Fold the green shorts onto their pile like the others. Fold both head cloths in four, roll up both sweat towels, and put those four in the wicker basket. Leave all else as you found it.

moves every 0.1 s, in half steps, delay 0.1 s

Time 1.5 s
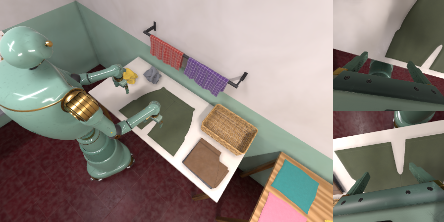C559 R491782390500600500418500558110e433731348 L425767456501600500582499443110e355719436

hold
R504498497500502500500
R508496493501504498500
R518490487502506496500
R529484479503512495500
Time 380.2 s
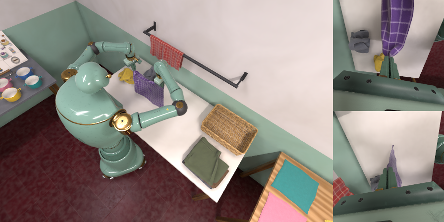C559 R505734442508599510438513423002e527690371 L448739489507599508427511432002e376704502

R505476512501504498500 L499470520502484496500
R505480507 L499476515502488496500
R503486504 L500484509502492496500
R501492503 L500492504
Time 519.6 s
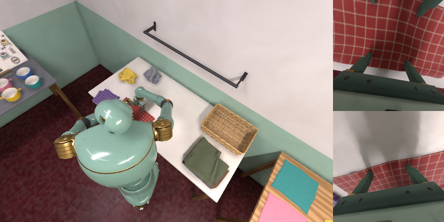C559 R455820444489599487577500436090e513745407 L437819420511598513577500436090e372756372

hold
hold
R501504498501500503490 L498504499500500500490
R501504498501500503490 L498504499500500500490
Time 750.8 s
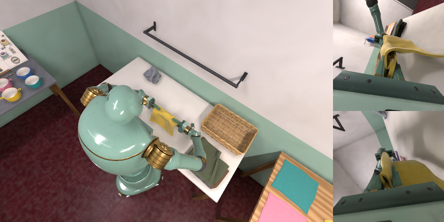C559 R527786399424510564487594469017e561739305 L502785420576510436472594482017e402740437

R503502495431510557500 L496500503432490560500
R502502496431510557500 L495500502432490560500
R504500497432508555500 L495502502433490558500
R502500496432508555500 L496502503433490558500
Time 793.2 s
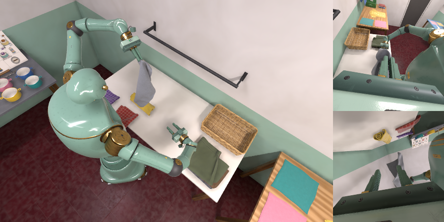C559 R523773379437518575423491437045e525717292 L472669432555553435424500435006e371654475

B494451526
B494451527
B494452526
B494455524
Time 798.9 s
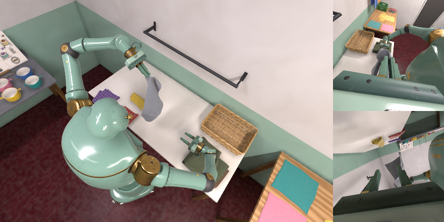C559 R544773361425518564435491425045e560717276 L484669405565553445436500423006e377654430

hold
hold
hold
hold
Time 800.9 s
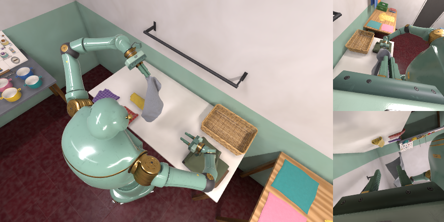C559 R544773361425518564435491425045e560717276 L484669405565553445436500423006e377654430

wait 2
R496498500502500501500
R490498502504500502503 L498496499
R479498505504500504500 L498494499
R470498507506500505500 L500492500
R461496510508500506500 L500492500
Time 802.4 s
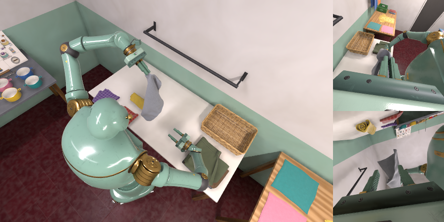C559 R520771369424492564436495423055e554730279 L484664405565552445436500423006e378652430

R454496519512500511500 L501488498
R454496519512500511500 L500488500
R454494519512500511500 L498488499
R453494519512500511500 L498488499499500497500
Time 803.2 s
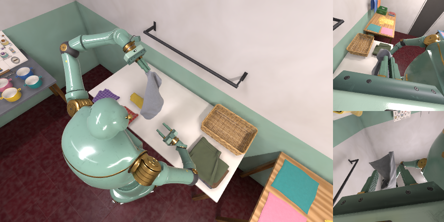C559 R499769378428467561436498423059e544743289 L484659405566551445436500424006e379651429

R458494521511500510500e473522531 L499490497
R464494518509500509500 L500490500
R472494515508502506500 L500492500499500497500
R481496511504502504500 L501494498
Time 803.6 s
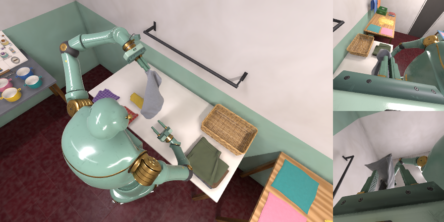C559 R492768382430458558436500423059e539747294 L484657405566551444436500424006e379650429

R490498506503500504500
L498498499
R498500499
hold
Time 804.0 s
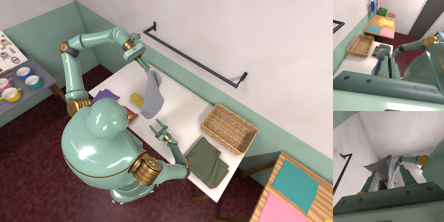C559 R489767384432454557436500423059e537749296 L484656405566550444436500424006e379651429

hold
hold
hold
hold
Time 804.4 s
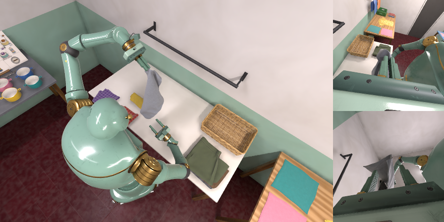C559 R489767384432454557436500423059e537749296 L484656405566550444435500424006e379651429

hold
R497498501
R494496504500500500497
R487492507
R482488509
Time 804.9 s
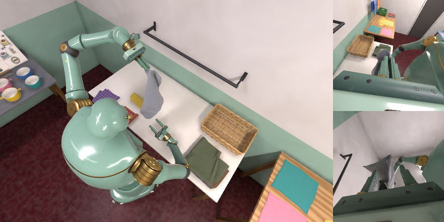C559 R488767384432454557436500423056e536749296 L484656405566550444436500424006e379651429

R478486512
R475486514500500500495
R474484516
R477484515500500500495
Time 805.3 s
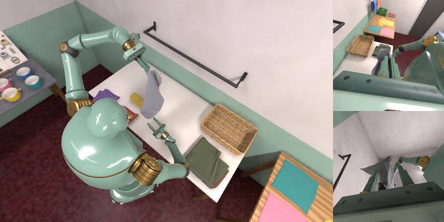C559 R483764387432454557436500423051e535749298 L484656405566550444436500424006e379651429

R477484515
R476484517500500500495
R478486518
R478486518500500500496
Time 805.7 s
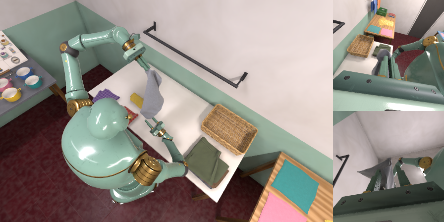C559 R478761391432454557436500423041e534750300 L484656405566550444436500424006e379651429

R480486517
R484486514
R489490508
R493496505
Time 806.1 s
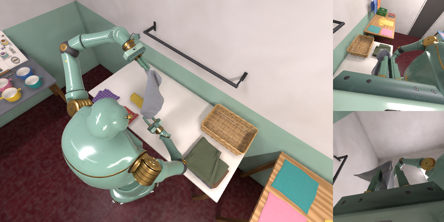C559 R474758394432454557436500423037e533750302 L484656405566550444436500424006e379651429

R496498503
hold
hold
R501500498500500500489
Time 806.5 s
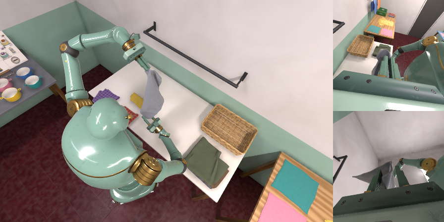C559 R473758395432454557436500423037e532750303 L484656405566550444436500424006e379651429

hold
hold
hold
R498498499500500500490
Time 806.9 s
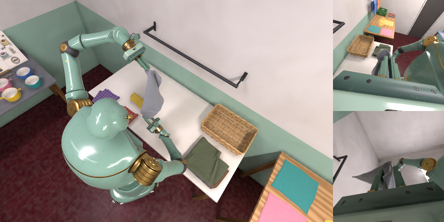C559 R473758395432454557436500423026e532750303 L484656405566550444436500424006e379651429

hold
R500500500
R500500500500500500492
hold
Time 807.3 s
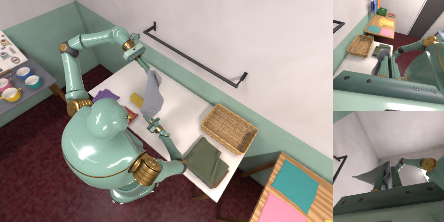C559 R473758395432454557436500423006e532750303 L484656405566550444436500424006e379651429

hold
hold
R500500500500500500495
hold
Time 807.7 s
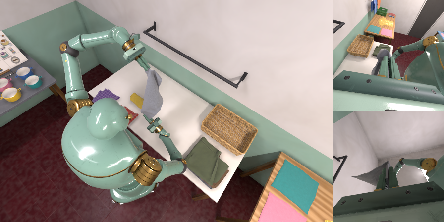C559 R473758395432454557436500423003e532750303 L484656405566550444436500424006e379651429

hold
hold
hold
hold
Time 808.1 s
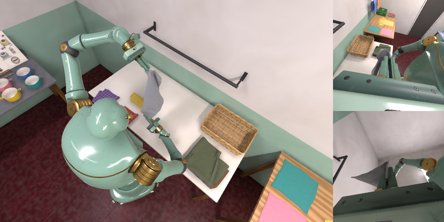C559 R473758395432454557436500423003e532750303 L484656405566550444436500424006e379651429

hold
hold
hold
hold
hold
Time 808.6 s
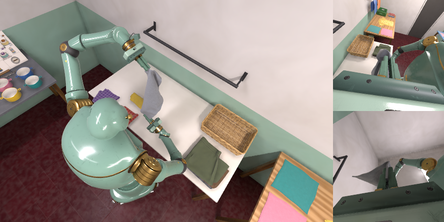C559 R473758395432454557436500423003e532750303 L484656405566550444436500424006e379651429

hold
hold
hold
hold
hold
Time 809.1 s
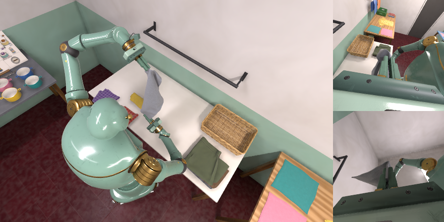C559 R473758395432454557436500423003e532750303 L484656405566550444436500424006e379651429

hold
hold
hold
R503498499502502496500
R506496501504502493500 L495500497
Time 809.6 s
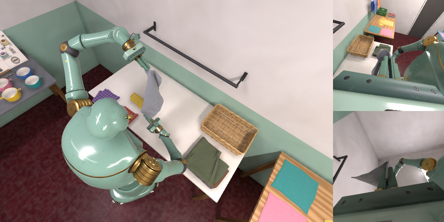C559 R474758395432454557435501424003e532750303 L484656405566550444436500424006e379651429

R513492502505504489500 L489502495
R518488505510506485500 L485504495
R522486505515508479500 L481506493
R528482507517510475500 L478508491498500499500
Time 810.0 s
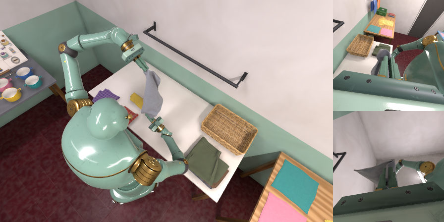C559 R477755396429458557433514427003e536748302 L481657404567550444436501423006e375652429

R531480509518512473500 L476510490
R529478508519512471500 L476510490
R528476507519512471500 L475512492
R528476507519512471500 L477514493498500499500
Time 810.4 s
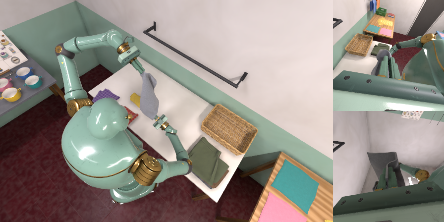C559 R484751398426466558433538437003e541744301 L476660402567549444436500423006e370655429

R528476507519512471500 L477516493
R526474506521512472500 L475518492
R525474504519510471500 L475518492498500499500
R523472503518510473500e524474492 L477518493
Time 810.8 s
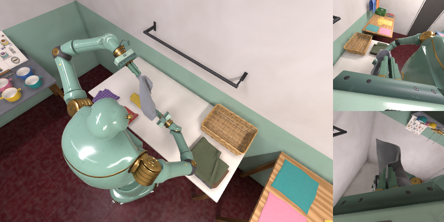C559 R490745400425474560439561450003e546739299 L471664401567548444436500423006e364659428

R523472503521512472500 L477520493
R521472502521510472500 L476520495501502498500
R521470499519508471500 L476522495499502497500
R519466498521504472500 L476524495498500499500
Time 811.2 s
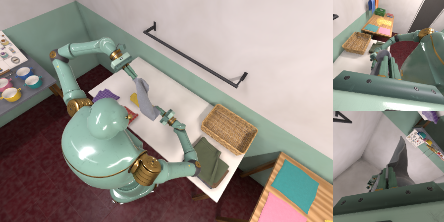C559 R494740400425480562449577463003e549735297 L466668400568547443436501424006e360663428

R519464498522502471500 L474526494
R521462499522502471500 L471530494498500499500
R521462499523504471500 L471532494
R519462498523504471500 L473534495
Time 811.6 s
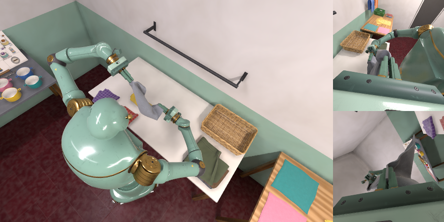C559 R499732400422487562467592478003e554729296 L460675399568545443436500423006e354669426

R517460497522502471500 L473536495498500499500
R517458497521502472500 L473536495
R516458499522504471500 L475536496499500497500
R514458498522504471500 L477538497
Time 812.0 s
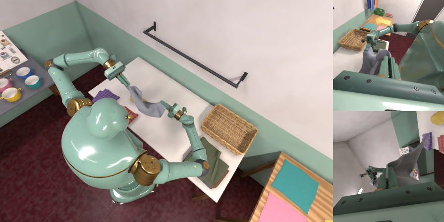C559 R504722400422495562491600497003e559721295 L454684398569544442436500423006e346679422

R513458497522502471500 L480538499
R510458498522502471500 L482538500498502499500
R508460497521502472500 L486538502
R506460496522502473500 L487538503
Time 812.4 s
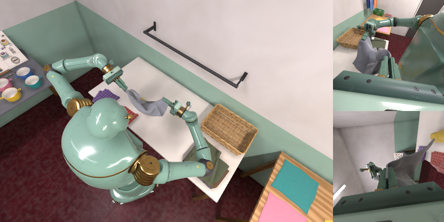C559 R506713400423502563513598513003e562714294 L450693398569542442435500424006e342685419

R504460496523500471500 L489536504500500500500
R503462495523498471500 L491536504498500499500
R499462493525496472500 L491538504
R497462492525494472500 L491538504499498497500
